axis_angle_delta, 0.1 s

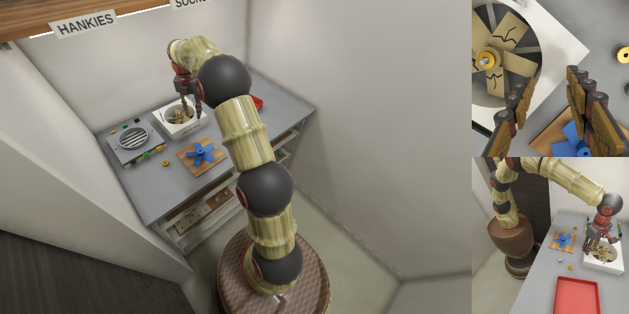R 710 -172 901, 0 -1 -100, -73 -68 1, 42. Base. Camera 35 141 1513, 45 -39 -80, -65 -76 0

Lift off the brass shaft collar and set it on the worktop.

position: 5.0 2.3 0.6; rotation: 0.31 -0.94 0.13 0.5
base: 0.0 0.0 0.0
